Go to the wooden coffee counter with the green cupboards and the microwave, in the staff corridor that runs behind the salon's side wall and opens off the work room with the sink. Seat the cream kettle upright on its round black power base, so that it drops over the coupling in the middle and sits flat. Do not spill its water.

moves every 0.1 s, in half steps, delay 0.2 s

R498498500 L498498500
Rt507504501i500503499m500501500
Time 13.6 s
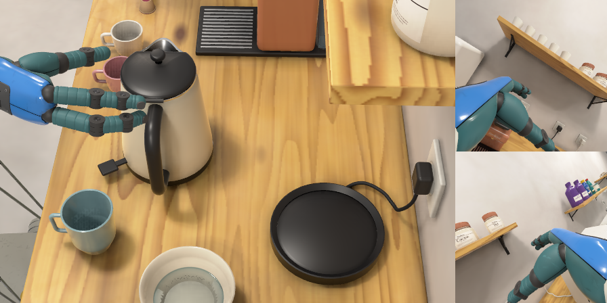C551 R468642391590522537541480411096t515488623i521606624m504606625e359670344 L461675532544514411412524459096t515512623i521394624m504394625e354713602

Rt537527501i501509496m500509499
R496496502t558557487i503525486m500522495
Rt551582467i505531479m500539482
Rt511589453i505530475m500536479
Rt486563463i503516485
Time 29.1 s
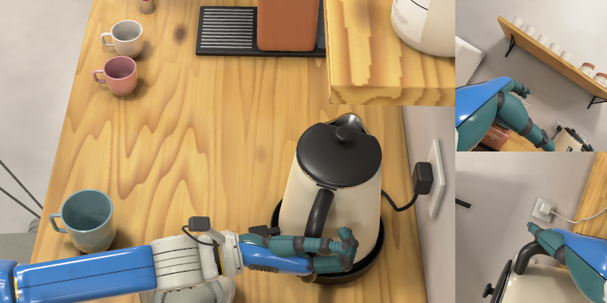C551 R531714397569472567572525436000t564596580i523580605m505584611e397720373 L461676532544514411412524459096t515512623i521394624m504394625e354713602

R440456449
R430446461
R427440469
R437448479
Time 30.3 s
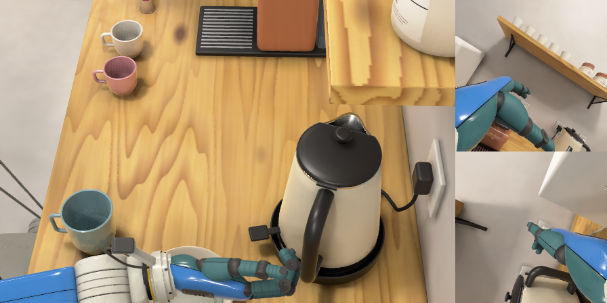C551 R510699382569472567572526436000t564596580i523580605m505584611e378719365 L461676532544514411412524460096t515512623i521394624m504394625e354713602

hold
hold
hold
hold
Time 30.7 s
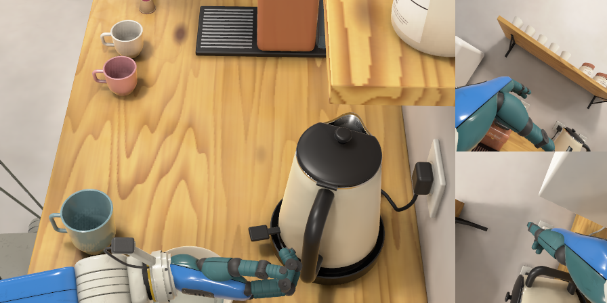C551 R510699382569472567572525436000t564596580i523580605m505584611e378719365 L461675532544514411412524460096t515512623i521394624m504394625e354713602

hold
hold
hold
hold
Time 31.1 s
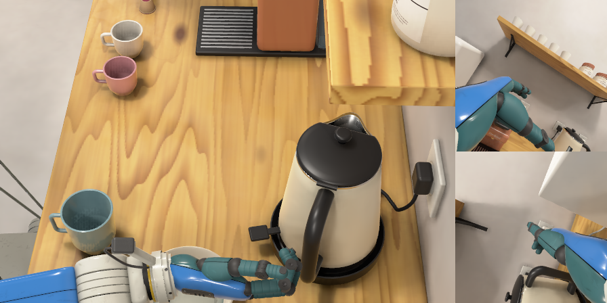C551 R510699382569472567572525436000t564596580i523580605m505584611e378719365 L461675532544514411412524460096t515512623i521394624m504394625e354713602

done
